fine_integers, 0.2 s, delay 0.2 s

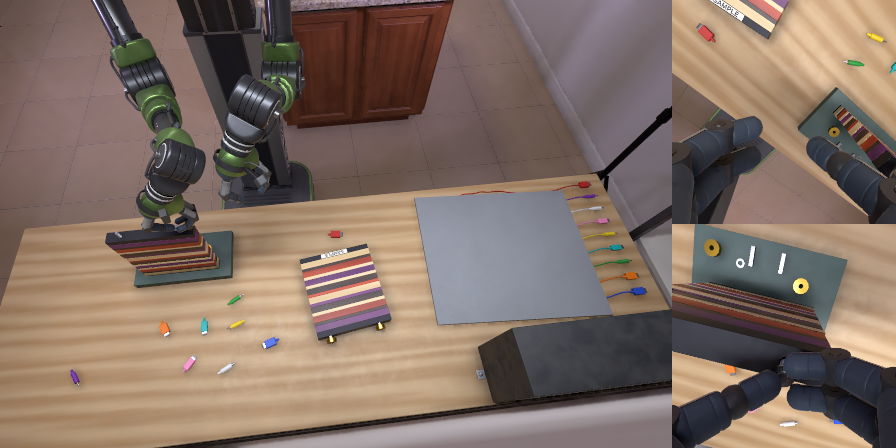R 633 -63 1125, 0 -9 -100, -36 93 -8, 2, tips 0 -10 129, 12 9 130, -12 9 130. L 595 126 1208, 0 0 -100, 61 -79 0, 31, tips 0 25 145, 12 -24 147, -12 -23 146. Base. Camera 1074 296 1923, -47 3 -88, 7 100 0
63276,-6259,112506,5687,-30732,1318,196,0,-1049,12908,1152,862,13031,-1151,852,13049,59529,12600,120796,29730,10133,14,3103,0,2475,14549,1152,-2353,14659,-1151,-2323,14639,0,0,0

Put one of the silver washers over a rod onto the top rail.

63271,-6255,112519,5688,-30734,1318,2021,0,-2189,12897,1151,2075,13034,-1152,2063,13050,59519,12604,120802,29738,10135,18,3098,0,2472,14583,1152,-2376,14666,-1152,-2388,14662,-1,-7,-2
